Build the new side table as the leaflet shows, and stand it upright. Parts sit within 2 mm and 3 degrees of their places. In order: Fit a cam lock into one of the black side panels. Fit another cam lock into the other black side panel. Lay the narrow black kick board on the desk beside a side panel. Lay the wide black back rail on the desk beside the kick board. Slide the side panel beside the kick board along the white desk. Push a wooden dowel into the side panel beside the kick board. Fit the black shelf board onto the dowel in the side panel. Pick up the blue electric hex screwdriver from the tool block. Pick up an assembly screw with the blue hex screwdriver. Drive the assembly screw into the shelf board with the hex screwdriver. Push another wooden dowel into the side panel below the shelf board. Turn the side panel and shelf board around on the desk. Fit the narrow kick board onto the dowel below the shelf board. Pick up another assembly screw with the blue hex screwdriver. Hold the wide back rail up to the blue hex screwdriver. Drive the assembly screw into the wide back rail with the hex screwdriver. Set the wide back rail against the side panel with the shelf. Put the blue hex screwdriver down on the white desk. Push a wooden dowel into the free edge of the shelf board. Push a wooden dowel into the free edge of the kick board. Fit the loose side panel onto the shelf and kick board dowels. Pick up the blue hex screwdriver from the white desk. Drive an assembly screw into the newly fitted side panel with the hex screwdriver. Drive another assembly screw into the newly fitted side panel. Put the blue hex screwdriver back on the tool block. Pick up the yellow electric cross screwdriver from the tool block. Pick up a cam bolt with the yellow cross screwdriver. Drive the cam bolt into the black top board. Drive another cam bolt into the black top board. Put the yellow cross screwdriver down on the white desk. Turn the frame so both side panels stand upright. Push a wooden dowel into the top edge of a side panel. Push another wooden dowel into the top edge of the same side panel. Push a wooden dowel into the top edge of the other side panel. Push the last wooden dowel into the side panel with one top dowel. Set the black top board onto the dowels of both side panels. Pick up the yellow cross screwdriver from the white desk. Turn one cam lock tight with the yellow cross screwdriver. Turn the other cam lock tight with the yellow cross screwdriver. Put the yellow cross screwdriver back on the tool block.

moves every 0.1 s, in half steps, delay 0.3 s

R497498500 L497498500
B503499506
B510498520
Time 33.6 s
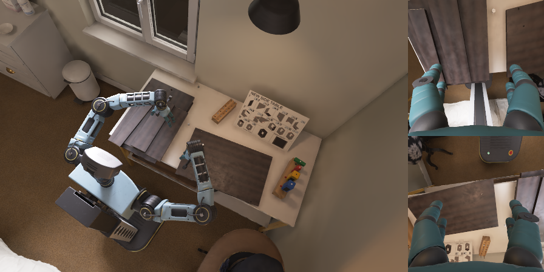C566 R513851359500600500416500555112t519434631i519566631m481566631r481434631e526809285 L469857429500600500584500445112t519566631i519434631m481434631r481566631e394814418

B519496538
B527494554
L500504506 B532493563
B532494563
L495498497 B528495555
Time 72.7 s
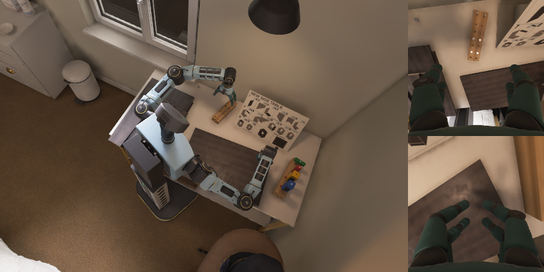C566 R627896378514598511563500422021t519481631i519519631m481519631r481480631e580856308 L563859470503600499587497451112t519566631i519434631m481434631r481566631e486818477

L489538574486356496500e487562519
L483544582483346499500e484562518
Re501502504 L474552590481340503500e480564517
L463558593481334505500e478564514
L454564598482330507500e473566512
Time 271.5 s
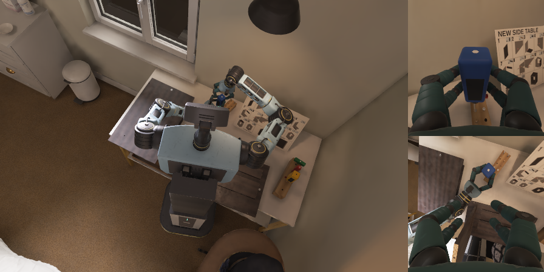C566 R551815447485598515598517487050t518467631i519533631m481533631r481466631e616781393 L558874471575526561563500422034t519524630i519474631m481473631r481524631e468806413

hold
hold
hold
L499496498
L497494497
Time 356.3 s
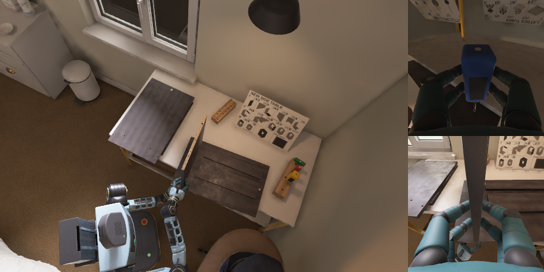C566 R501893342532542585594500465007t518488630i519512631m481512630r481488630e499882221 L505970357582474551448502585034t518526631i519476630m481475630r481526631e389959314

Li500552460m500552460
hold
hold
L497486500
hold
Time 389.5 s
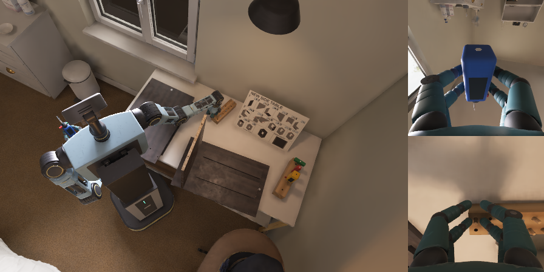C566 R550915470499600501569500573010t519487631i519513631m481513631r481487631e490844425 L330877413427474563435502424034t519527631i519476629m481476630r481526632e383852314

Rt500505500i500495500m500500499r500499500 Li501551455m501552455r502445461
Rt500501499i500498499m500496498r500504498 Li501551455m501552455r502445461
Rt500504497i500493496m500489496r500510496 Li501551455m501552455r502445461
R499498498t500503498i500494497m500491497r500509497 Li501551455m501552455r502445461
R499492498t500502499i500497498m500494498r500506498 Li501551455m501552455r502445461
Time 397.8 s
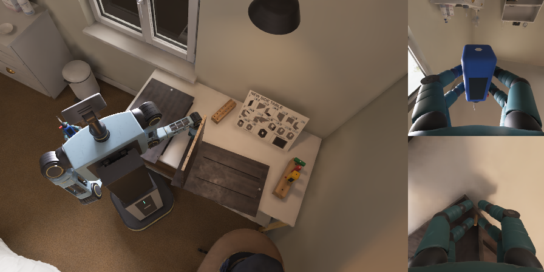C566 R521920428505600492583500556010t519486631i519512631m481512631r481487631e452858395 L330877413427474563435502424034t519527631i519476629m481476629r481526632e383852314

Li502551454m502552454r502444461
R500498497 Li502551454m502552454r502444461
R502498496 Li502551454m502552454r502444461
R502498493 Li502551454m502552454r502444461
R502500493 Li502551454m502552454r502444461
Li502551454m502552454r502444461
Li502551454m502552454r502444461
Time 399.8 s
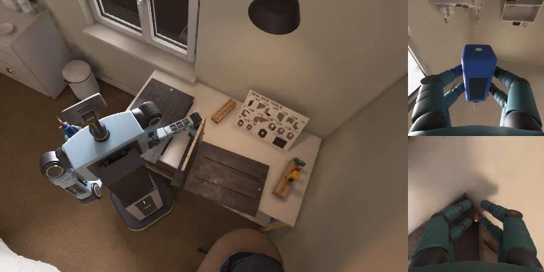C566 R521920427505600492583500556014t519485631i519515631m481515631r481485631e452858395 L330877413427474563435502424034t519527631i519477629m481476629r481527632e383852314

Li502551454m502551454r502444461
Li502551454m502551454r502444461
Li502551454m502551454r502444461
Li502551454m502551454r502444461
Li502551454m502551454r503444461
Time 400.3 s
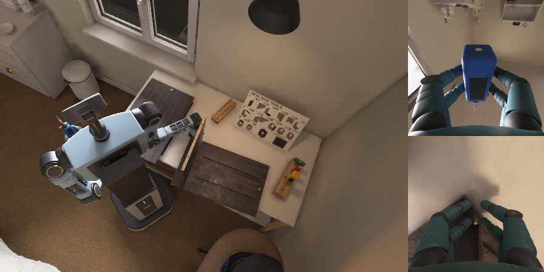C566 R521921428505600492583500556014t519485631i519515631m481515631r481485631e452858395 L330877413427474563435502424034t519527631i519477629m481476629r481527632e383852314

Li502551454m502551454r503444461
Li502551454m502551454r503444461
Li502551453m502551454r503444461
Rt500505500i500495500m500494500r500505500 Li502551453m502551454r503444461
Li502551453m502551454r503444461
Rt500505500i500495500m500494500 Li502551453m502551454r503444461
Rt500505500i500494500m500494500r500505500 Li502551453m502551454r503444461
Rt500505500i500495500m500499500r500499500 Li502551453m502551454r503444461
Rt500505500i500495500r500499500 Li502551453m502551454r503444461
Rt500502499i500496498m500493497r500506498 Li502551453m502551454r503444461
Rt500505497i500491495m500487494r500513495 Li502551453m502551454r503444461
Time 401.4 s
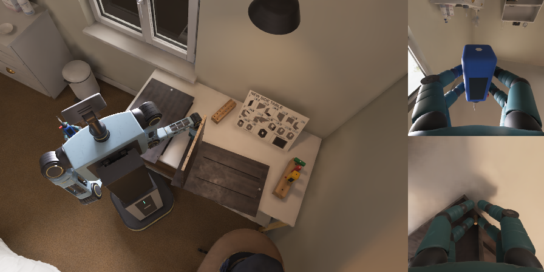C566 R521921428505600492583500556003t519491631i519510631m481510632r481488631e452858395 L330877413427474563435502424034t519527631i519477629m481476629r481527632e383852314

Rt500501498i500496497m500493497r500507497 Li502551453m502551454r503444461
Rr500506498 Li502551453m502551454r503444461
Li502551453m502551454r503444461
Li502551453m502551454r503444461
Li502551453m502551454r503444461
Rr500506498 Li502551453m502551454r503444461
Li502551453m502551454r503444461
Li502551453m502551454r503444461
Li502551453m502551454r503444461
Li502551453m502551454r503444461
Li502551453m502551454r503444461
Li502551453m502551454r503444461
R500496497 Li502551453m502551454r503444461
R500494497 Li502551453m502551454r503444461
Li502551453m502551454r503444461
Li502551453m502551454r503444461
R499496498 Li502551453m502551454r503444461
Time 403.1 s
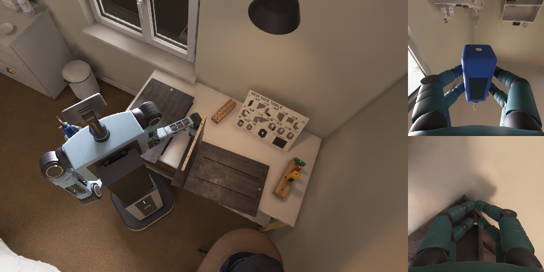C566 R521921428505600492583500556000t519493630i519506630m481509631r481489631e452858395 L330877413427474563435502424034t519527631i519477629m481476629r481527632e383852314

Li502551453m502551454r503444461
Li502551453m502551454r503444461
Li502551453m502551454r503444461
Li502551453m502551454r503444461
Li502551453m502551454r503444461
Li502551453m502551454r503444461
Li502551453m502551454r503444461
Li502551453m502551454r503444461
Li502551453m502551454r503444461
Ri500498499 Li502551453m502551454r503444461
Rt500499500i500500499m500496498r500504498 Li502551453m502551454r503444461
Rt500496500i500504500m500501499r500500499 Li502551453m502551454r503444461
Rt500494501i500507501m500505500r500497500 Li502551453m502551454r503444461
Rt500494501r500497500 Li502551453m502551454r503444461
Rm500504500 Li502551453m502551454r503444461
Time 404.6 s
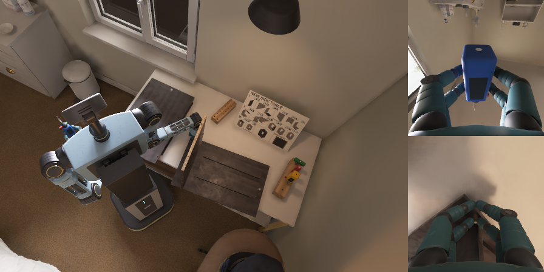C566 R521921427505600492583500556000t519492630i519507630m481509631r481489631e452858395 L330877413427474563435502424034t519527631i519477629m481476629r481527632e383852314

Rm500502500 Li502551453m502551454r503444461
R500494500 Li502551453m502551454r503444461
R500490500i500501500 Li502551453m502551454r503444461
R504482502 Li502551453m502551454r503444461
R505480503 Li502551453m502551454r503444461
R511482507 Li502551453m502551454r503444461
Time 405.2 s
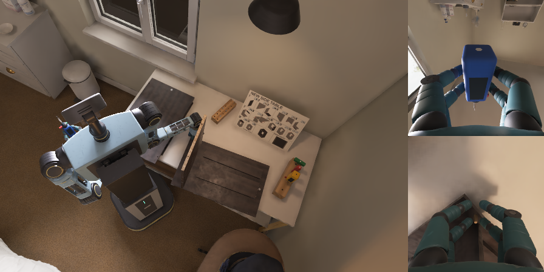C566 R521921427505600492583500556011t519486631i519513631m481514631r481486631e452858395 L330877413427474563435502424034t519527631i519477629m481476629r481527632e383852314

R512488508 Li502551453m502551454r503444461
R514496507 Li502551453m502551454r503444461
R511500507 Li502551453m502551454r503444461
Li502551453m502551454r503444461
Li502551453m502551454r503444461
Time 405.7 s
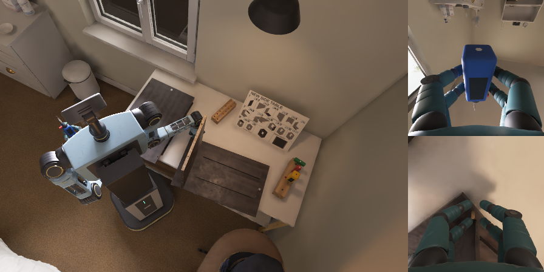C566 R523917429505600492583500556012t519486631i519514631m481514631r481486631e453858396 L330877413427474563435502424034t519527631i519477629m481476629r481527632e383852314

Li502551453m502551454r503444461
Li502551453m502551454r503444461
Li502551453m502551454r503444461
Li502551453m502551454r503444461
R500500497 Li502551453m502551454r503444461
R500502497 Li502551453m502551454r503444461
R500506497 Li502551453m502551454r503444461
R499508498 Li502551453m502551454r503444461
R499508498 Li502551453m502551454r503444461
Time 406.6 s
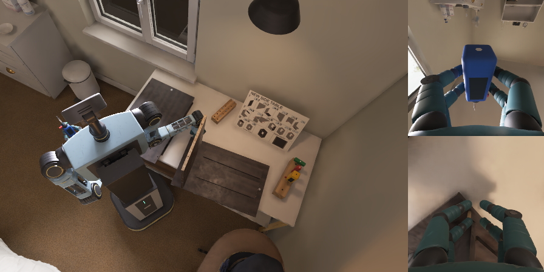C566 R524917430505600492583500556012t519486631i519514631m481514631r481486631e455858397 L330877413427474563435502424034t519527631i519477629m481476629r481527632e383852314

R499510498 Li502551453m502551454r503444461
R500512500 Li502551453m502551454r503444461
R502514499 Li502551453m502551454r503444461
R502518499 Li502551453m502551454r503444461
R502520499 Li502551453m502551454r503444461
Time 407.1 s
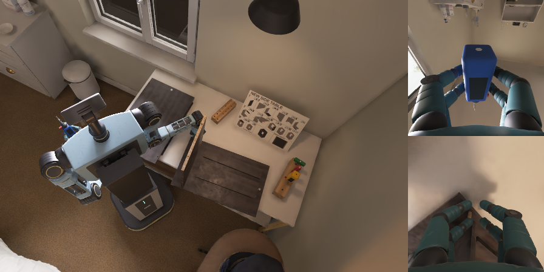C566 R524918429506599491583500556012t519486631i519514631m481514631r481487630e455858397 L330877413427474563435502424034t519527631i519477629m481476629r481527632e383852314

R503502500500500500500r500498503 Li502551453m502551454r503444461
R504500502r500497503 Li502551453m502551454r503444461
Rr500496504 Lt499459479i502551453m502551454r503444461
Li502551453m502551454r503444461
Rr500497502 Li502551453m502551454r503444461
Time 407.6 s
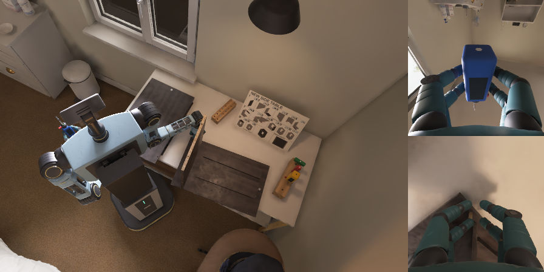C566 R524919429506599491583500556012t519486631i519514631m481514631r481488629e455858397 L329877413427474563435502424034t519527631i519477629m481476629r481527632e383852314

Li502551453m502551454r503444461
R499500498 Li502551453m502551454r503444461
R497480503503500500500 Li502551453m502551454r503444461
R494456505 Li502551453m502551454r503444461
R494438508503500500500r500499500 Li502551453m502551454r503444461
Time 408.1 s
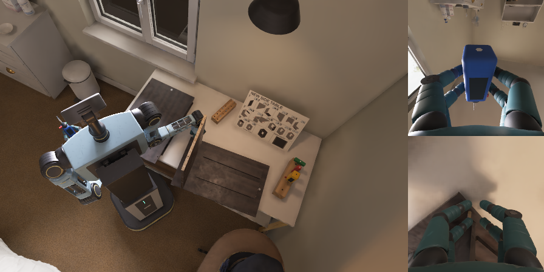C566 R524918429506599491583500556012t519486631i519514631m481514631r481486632e455858397 L330877413427474563435502424034t518527631i519477629m481476629r481526632e383852314

R492438506r500501499 Li502551453m502551454r503444461
R495458504501500502500r500502498 Li502551453m502551454r503444461
R498478501 Li502551453m502551454r503444461
Li502551453m502551454r503444461
Li502551453m502551454r503444461
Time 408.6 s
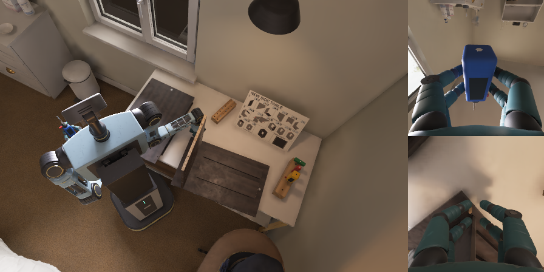C566 R523910431506600492583500556012t519486631i519514631m481514631r481484632e454858397 L330877413427474563435502424034t518527631i519477629m481476629r481526632e383852314

Li502551453m502551454r503444461
Li502551453m502551454r503444461
Li502551453m502551454r503444461
Li502551453m502551454r503444461
Li502551453m502551454r503444461
Li502551453m502551454r503444461
Li502551453m502551454r503444461
R497496505502498499500 Li502551453m502551454r503444461
R487486537505488496500e489498515 Li502551453m502551454r503444461
R470464598509474489500e475496539 Li502551453m502551454r503444461
R446426673519454479500e457490570 Li502551453m502551454r503444461
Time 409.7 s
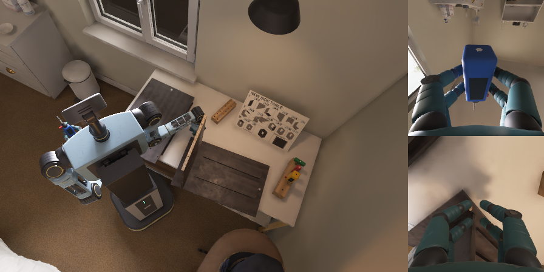C566 R523907431505600492583500556012t519486631i519514631m481514631r481486631e454858397 L330877413427474563435502424034t518527631i519477629m481476629r481526632e383852314

R422368737531440466500e439482598 Li502551453m502551454r503444461
R402296778544430453500e423466620 Li502551453m502551454r503444461
R389220781558432441500e415446632 Li502551453m502551454r502444461
R386152744567442433500e410426633 Li502551453m502551454r502444461
R396112678574456430500e413410623 Li502551453m502551454r502444461
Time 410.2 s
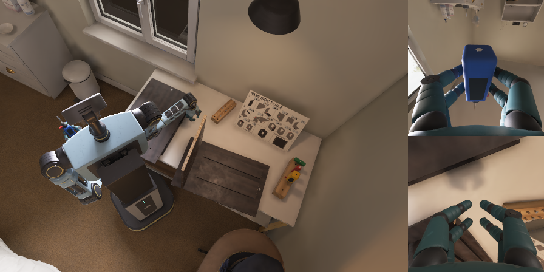C566 R514894460518598507565483575012t519486631i519514631m481514631r481486631e449857406 L330877413427474563435502424034t518527631i519477629m481476629r481526632e383852314

R416110599574472436500e422404607 Li502551453m502551454r502444461
R439148530569486445500e436406585 Li502551453m502551454r502444461
R462220485557496460500e451420562 Li502551453m502551454r502444461
R480310470542502472500e466444537 Li502551453m502551454r502444461
R492396475526502484500 Li502551453m502551454r502444461
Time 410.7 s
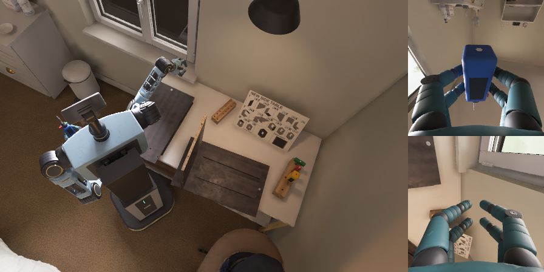C566 R494823503546568557517430569012t519486631i519514631m481514631r481486631e432843432 L330877413427474563435502424034t518527631i519477629m481476629r481527632e383852314

R498456488 Li502551453m502551454r502444461
Lt501459479i502551453m502551454r502444461
Li502551453m502551454r502444461
Li502551453m502551454r502444461
Lt499459479i502551453m502551454r502444461
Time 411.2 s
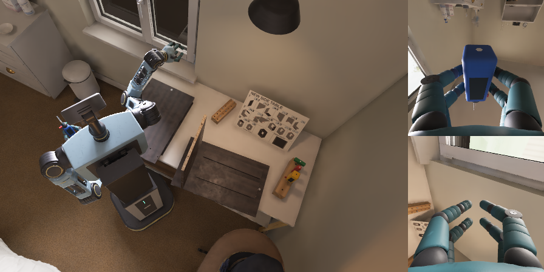C566 R490792500555545570505414551012t519486631i519514631m481514631r481486631e425831441 L330877413427474563435502424034t518527631i519477629m481476629r481527632e383852314

Li502551453m502551454r502444461
Li502551453m502551454r502444461
R500498494 Li502551453m502551454r502444461
Li502551453m502551454r502444461
Li502551453m502551454r502444461
Li502551453m502551454r502444461
Li502551453m502551454r502444461
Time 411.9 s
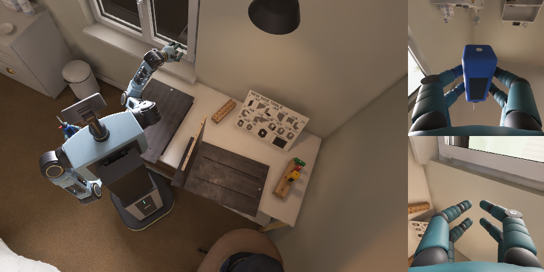C566 R490792500555545570504414551012t519486631i519514631m481514631r481486631e425831441 L330877413427474563435502424034t518527631i519477629m481476629r481527632e383852314

Li502551453m502551454r502444461
Li502551453m502551454r502444461
R506506500499498498500 Li502551453m502551454r502444461
R515522508496494495500 Li502551453m502551454r502444461
R527542517491486489500 Li502551453m502551454r502444461
R543566527487480482500 Li502551453m502551454r502444461
R560582528484474477500 Li502551453m502551454r502444461
R575592524483470473500 Lt501459479i502551453m502551454r502444461
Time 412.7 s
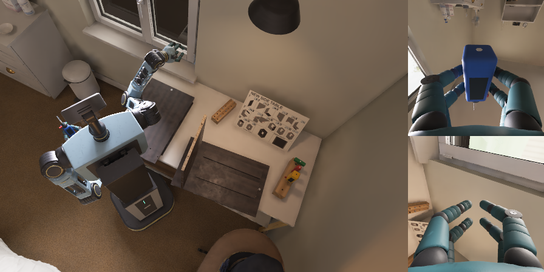C566 R491793501555545571502415552012t519486631i519514631m481514631r481486631e425832441 L330877413427474563435502424034t518527631i519477629m481476629r481527632e383852314

R588592512484468472500 Li502551453m502551454r502444461
R600584497487468469500 Li501551453m502551454r502444461
R608570483489468468500 Lt499459479i501551453m502551454r502444460
R612544469493466467500 Li502551453m502551454r502444460
R613518457497466466500 Li502551453m502551454r502444460
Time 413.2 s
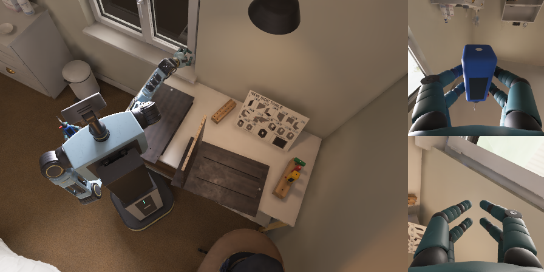C566 R505810506548544576478423559012t519486631i519514631m481514631r481486631e434842436 L330877413427474563434502424034t519527631i519477629m481476629r481527632e383852314

R605486448505468465500 Lt500459479i502551453m502551454r502444461
R593460443507468465500 Li501551453m502551454r502444461
R576434441512470464500 Li501551453m502551454r502444460
R560416444514470464500e593490503 Li501551453m502551454r502444460
R543402446516470466500e587480510 Li501551453m502551454r502444460
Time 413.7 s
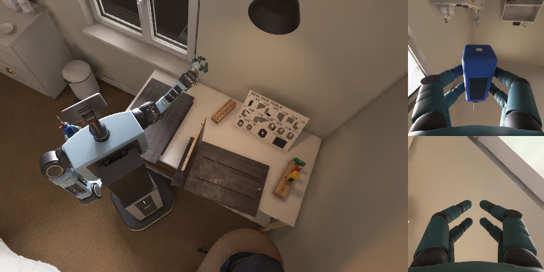C566 R525818501540538584450432554012t519486631i519514631m481514631r481486631e454850430 L330877413427474563434502424034t518527631i519477629m481476629r481527632e383852314

R529392450517470467500e585470517 Li501551453m501551454r502444460
R510384453517470467500e584464519 Li501551453m501551454r502444460
R497380456520470468500 Li501551453m501551454r502444460
R481378459520468468500 Li501551453m501551454r502444460
R469376460521468469500 Li501551453m501551454r502444460
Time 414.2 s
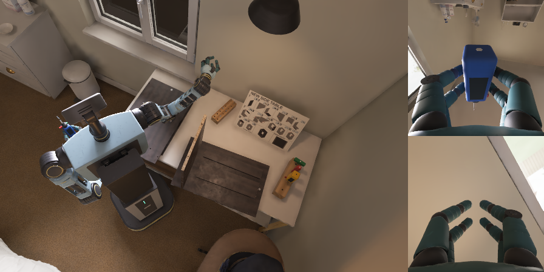C566 R537801491528521594425444535012t519486631i519514631m481514631r481486631e474848430 L330877413427474563434502424034t518527631i519477629m481476629r481527632e383852314

R457376461520466470500 Li501551453m501551454r502444460
R448378463519466473500 Li501551453m501551454r502444460
R439382462519466473500e561444511 Li501551453m501551454r502444460
R431386464521466475500e558446504 Li501551453m501551454r502444460
R422392463519464476500e550446507 Li501551453m501551454r502444460
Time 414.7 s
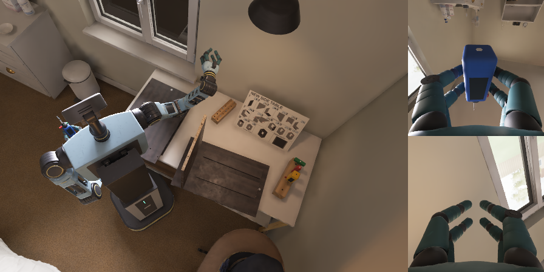C566 R532773482506503600408461507012t519486631i519514631m481514631r481486631e489839435 L330877413427474563434502424034t518527631i519477629m481476629r481527632e383852314

R415396464520464478500 Li501551453m501551454r502444460
R411402462519462479500 Li501551453m501551454r502444460
R407406463517462480500 Li501551453m501551454r502444460
R403410462516462482500 Li501551453m501551454r502444460
R401416460517462483500 Li501551453m501551454r502444460
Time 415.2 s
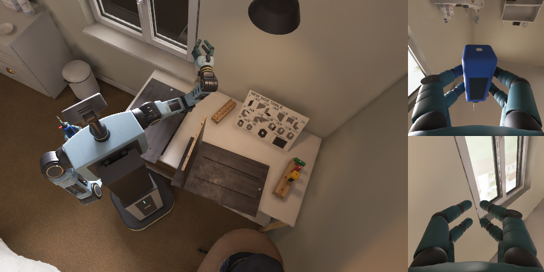C566 R517751475482491598404478480012t519486631i519514631m481514631r481486631e501827437 L330877413427474563435502424034t518527631i519477629m481476629r481527632e383852314

R403424459516462484500 Li501551453m501551454r502444460
R413436461514464488500 Li501551453m501551454r502444460
R426448468511470491500 Li501551453m501551454r502444460
R445462475509476495500 Li501551453m501551454r502444460
R469478484 Li501551453m501551454r502444460
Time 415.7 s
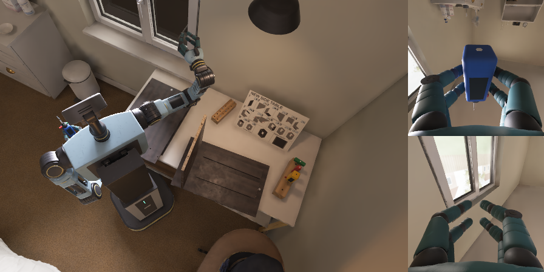C566 R497733467456485588411494455012t519486631i519514631m481514631r481486631e507814440 L330877413427474563435502424034t518527631i519477629m481476629r481527632e383852314

R485488492 Li501551453m501551454r502444460
R496496495502498499500 Li501551453m501551454r502444460
Li501551453m501551454r502444460
Li501551453m501551454r502444460
R497498497 Li501551453m501551454r502444460
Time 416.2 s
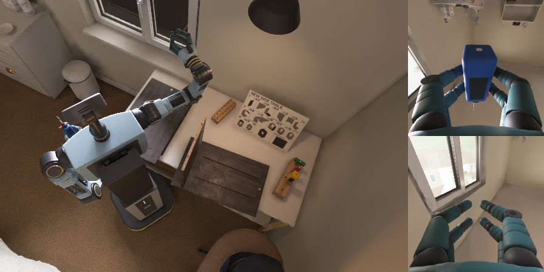C566 R488727463444483581418499443012t519486631i519514631m481514631r481486631e509809440 L330877413427474563435502424034t518527631i519477629m481476629r481527632e383852314

R497482497 Li501551453m501551454r502444460
R496460498 Li501551453m501551454r502444460
R495436497 Li501551453m501551454r502444460
R495420497 Li501551453m501551454r502444460
R492418496 Li501551453m501551454r502444460
R495428497501500502500 Li501551453m501551454r502444460
R495450497 Li501551453m501551454r501444460
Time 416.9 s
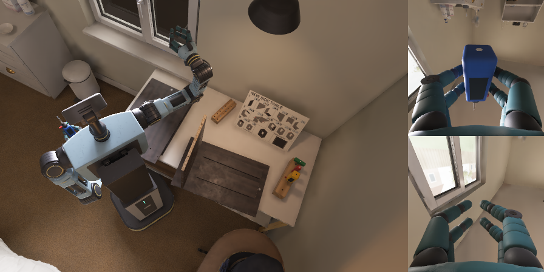C566 R487722464444483581418500443012t519486631i519514631m481514631r481486631e511804440 L330877413427474563435502424034t518527631i519477629m481476629r481527632e383852314

Li501551453m501551454r501444460
Li501551453m501551454r501444460
Li501551453m501551454r501444460
Li501551453m501551454r501444460
Li501551453m501551454r501444460
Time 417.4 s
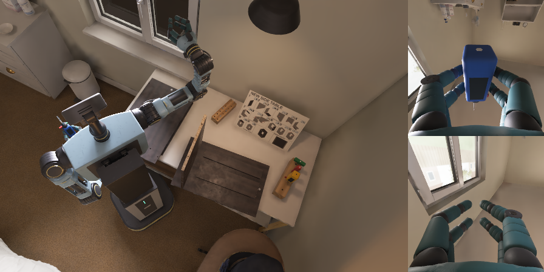C566 R487710463444483581418500443012t519486631i519514631m481514631r481486631e514793438 L330877413427474563435502424034t518527631i519477629m481476629r481527632e383852314

Li501551453m501551454r501444460
Li501551453m501551454r501444460
R497498497 Li501551453m501551454r501444460
Li501551453m501551454r501444460
Li501551453m501551454r501444460
Li501551453m501551454r501444460
Li501551453m501551454r501444460
Li501551453m501551454r501444460
Li501551453m501551454r501444460
Li501551453m501551454r501444460 B499500498
Li501551453m501551454r501444460 B497500492
Li501551453m501551454r501444460 B494499482
Li501551453m501551454r501444460 B490499471
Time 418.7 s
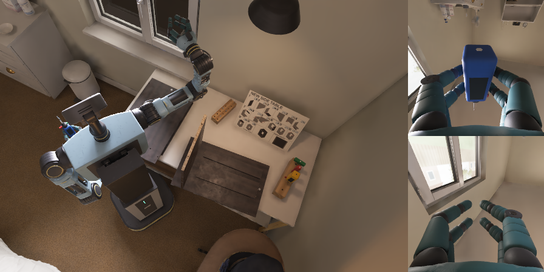C566 R486709464444483581418499443012t519486631i519514631m481514631r481486631e514792438 L330877413427474563435502424034t518527631i519477629m481476629r481527632e383852314

Li501551453m501551454r501444460 B486499459
Li501551453m501551454r501444460 B482498449
Li501551453m501551454r501444460 B479498440
Li501551453m501551454r501444460 B476498433
Li501551453m501551454r501444460 B474499426
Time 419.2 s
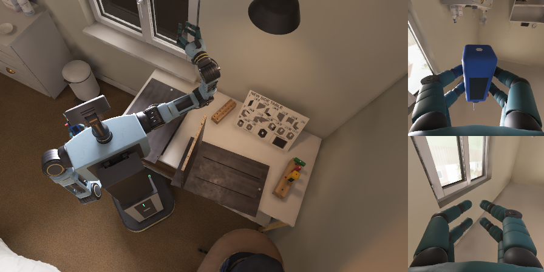C566 R500710453452483586413499451012t519486631i519514631m481514631r481486631e523793427 L339877418433474570428502431034t518527631i519477629m481476629r481527632e383852314

Li501551453m501551454r501444460 B472498421
B471498418
B471498416
B471499415
B471499417
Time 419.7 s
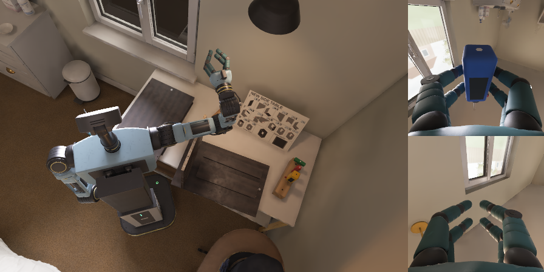C566 R530709419475483595403499475012t519486631i519514631m481514631r481486631e546792390 L366877425453474584413502452034t518527631i519477629m481476629r481527632e382852314

B471498420
B473498424
B475498430
B478499437
B481499446
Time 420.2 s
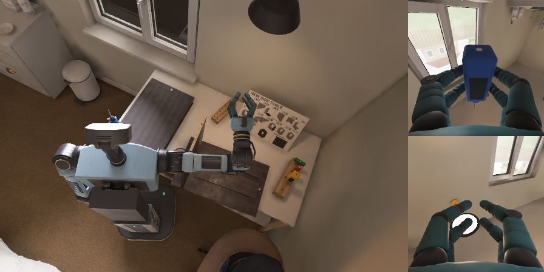C566 R554709371504483598400499504012t519486631i519514631m481514631r481486631e560792339 L398877425479474594402502479034t518527631i519477629m481476629r481527632e381852314

B485499455
B489498466
B492499477
B496499489
hold
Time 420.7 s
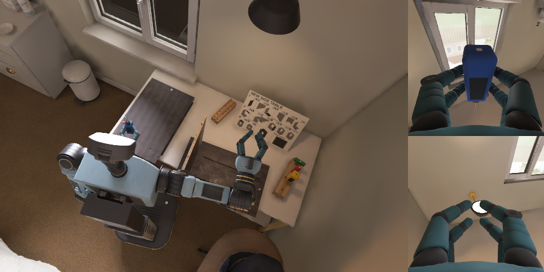C566 R561709335524482596403499524012t519486631i519514631m481514631r481486631e561792300 L419877419498474597400502499034t518527631i519477629m481476629r481527632e381852314

hold
hold
hold
hold
hold
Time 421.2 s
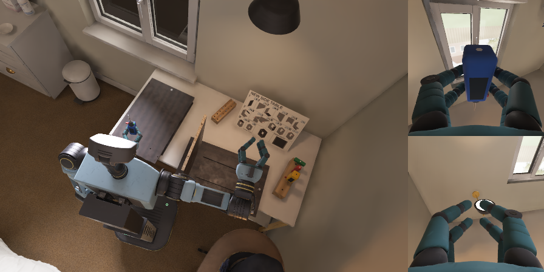C566 R562709331527483595404499527012t519486631i519514631m481514631r481486631e560792293 L423877418501474597400502502034t518527631i519477629m481476629r481527632e381852314

R497500500
R496502508497500500500
R495506519493498498500
R493512532489496496500
R493520545485494494500e502500509
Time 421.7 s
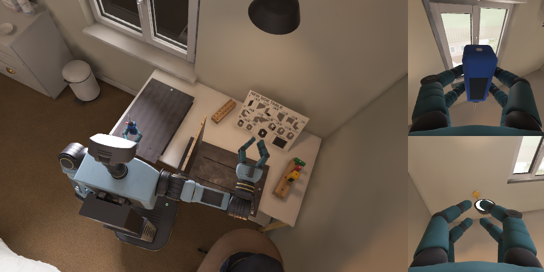C566 R562710331527483595404499527012t519486631i519514631m481514631r481486631e560793293 L423877418501474597400502502034t518527631i519477629m481476629r481527632e381852314

R491528557479492494500e504504515
R488536570475490492500e504502517
R481544584471488490500e505502522
R476552593467484489500e505504522
R470562601462482485500e506502526
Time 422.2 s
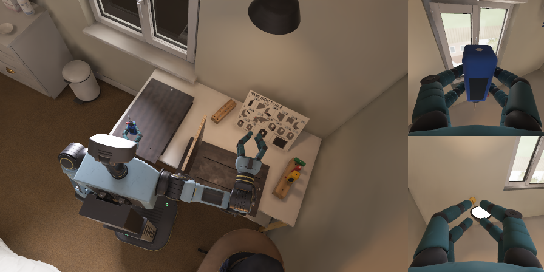C566 R561713339523491597403505523012t519486631i519514631m481514631r481486631e560793294 L423877418501474597400502502034t518527631i519477629m481476629r481527632e381852314

R464572606457478483500e506500529
R455580611456476482500e506498532
R445590612454472479500e505496535
R437598608452470477500e505498535
R429606602451466476500e504492536
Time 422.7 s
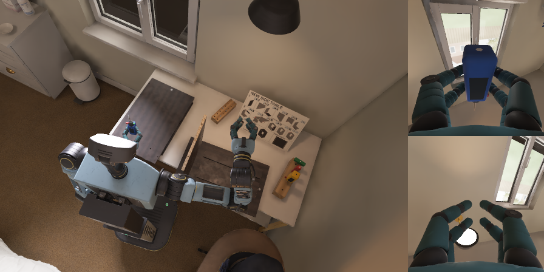C566 R556726359512514598402518509012t519486631i519514631m481514631r481486631e561793299 L423877418501474597400502502034t518527631i519477629m481476629r481527632e381852314

R422612594450464474500e504490539
R417618585448460473500e503488541
R415624573447460471500e503486541
R415628561447458471500e501486541 Le500500500
R415630545447458471500e500484537 Le500502500
